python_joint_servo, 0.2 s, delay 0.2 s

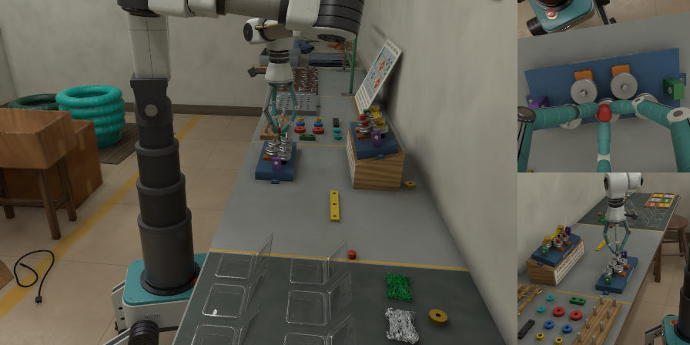R joints 85 21 -106 130 73 -80 76, 365 44 115, 1 0 -100, 82 57 1, 13, tips 0 -13 199, 12 6 199, -10 6 199. Torso joints 397. Base. Camera 102 -1157 544, 15 89 -42, 99 -16 0
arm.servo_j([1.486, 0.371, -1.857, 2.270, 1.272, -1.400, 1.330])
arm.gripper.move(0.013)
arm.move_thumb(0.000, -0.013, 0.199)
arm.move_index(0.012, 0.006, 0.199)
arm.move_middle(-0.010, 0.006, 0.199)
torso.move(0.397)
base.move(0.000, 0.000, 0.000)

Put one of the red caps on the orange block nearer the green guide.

arm.servo_j([1.447, 0.275, -1.890, 2.200, 1.218, -1.377, 1.374])
arm.gripper.move(0.000)
arm.move_thumb(0.000, -0.005, 0.196)
arm.move_index(0.001, -0.001, 0.195)
arm.move_middle(0.001, 0.000, 0.195)
